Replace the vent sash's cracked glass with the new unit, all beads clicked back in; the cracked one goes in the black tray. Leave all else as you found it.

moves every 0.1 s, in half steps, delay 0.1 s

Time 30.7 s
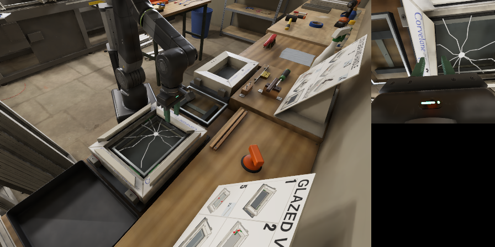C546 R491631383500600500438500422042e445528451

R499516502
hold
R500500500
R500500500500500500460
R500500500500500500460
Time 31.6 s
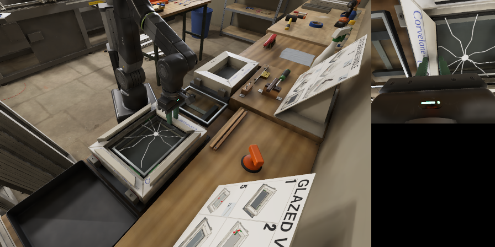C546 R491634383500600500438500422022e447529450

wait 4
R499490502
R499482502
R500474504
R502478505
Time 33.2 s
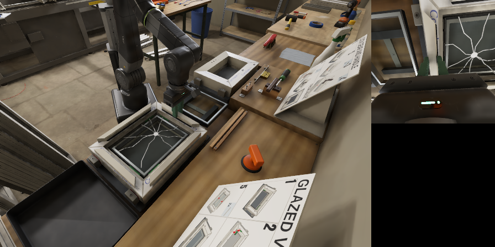C546 R496632390500600500438500422021e446528453

hold
hold
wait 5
R498500499
hold
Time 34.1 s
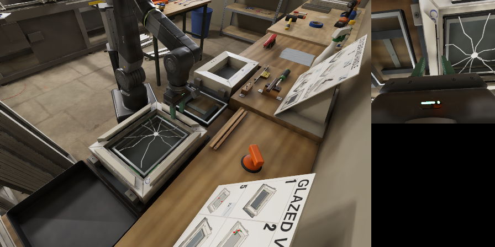C546 R496632390500600500438500421042e446528453

hold
hold
R500476500500500500514
R504454497498502499500
R515448488497508496500
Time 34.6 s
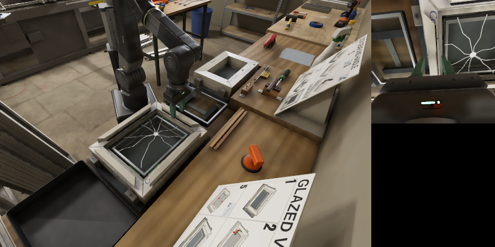C546 R496629389500600500438500422042e445528453

R531456473494514495500
R556470452490522493500
R575480437488530492500
R585488429487534491500
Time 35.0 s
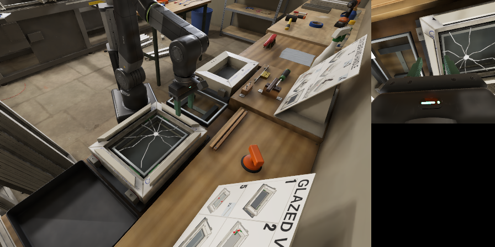C546 R505621382503600494428499430056e446528453

R588488428486534488500
R588488428488534489500
R588490428491534491500
R589494431495534493500
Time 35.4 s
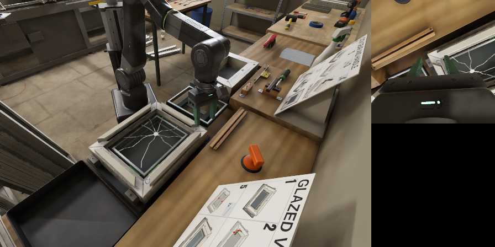C546 R523618366507599484413499451056e459533443

R590496434496534495500
R592498434496532498500
R592498434496530498500
R589498435499530497500
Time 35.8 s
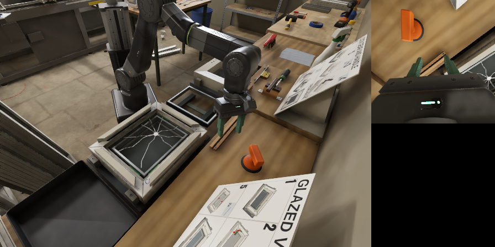C546 R543618351505598480404499474056e476543431

R583498439499528497500
R564500454498522499500
R540500471498514499500
R518496487498508499500
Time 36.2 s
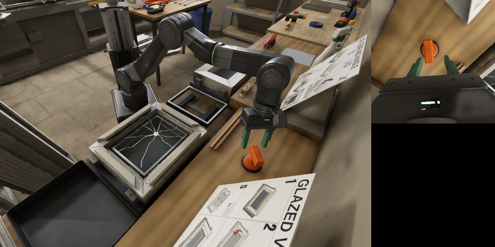C546 R559618340501598480400500492056e493560420

R505496494
hold
hold
hold
hold
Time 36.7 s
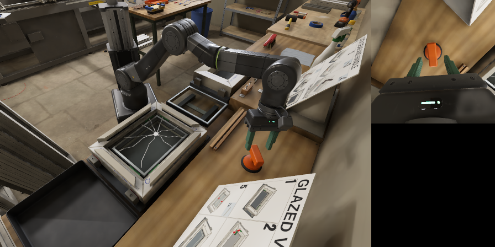C546 R561618338501598479400500494056e497564417

hold
R496496503
hold
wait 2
R499516497
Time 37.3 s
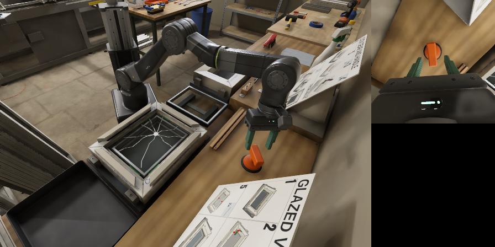C546 R561617338501598479400500494056e496563418

R501534494500498500500
R501554489
R499560488501498498500
R496550489
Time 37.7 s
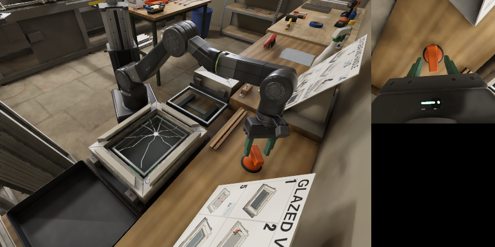C546 R561624337501598479400500493056e497565417

R496530494
R498512499
hold
hold
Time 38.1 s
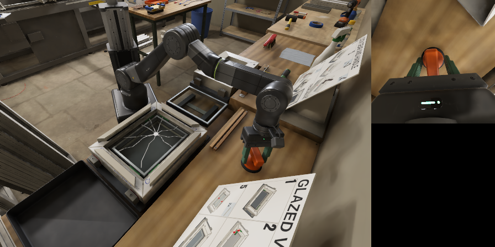C546 R561632335502598480400500493056e498567415

R497498501500500500460
R497498501500500500460
R497498501500500500460
R497496501500500500460
R497498501500500500473
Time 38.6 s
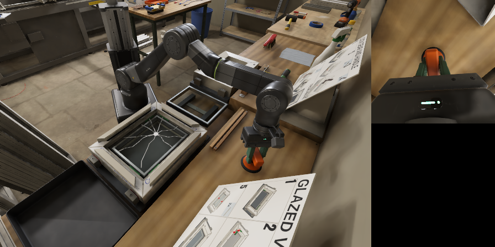C546 R561632335502598480400500493026e498567415

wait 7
R497474501
R494450504500498500500
R481438515500494500500
R466444528500490500500
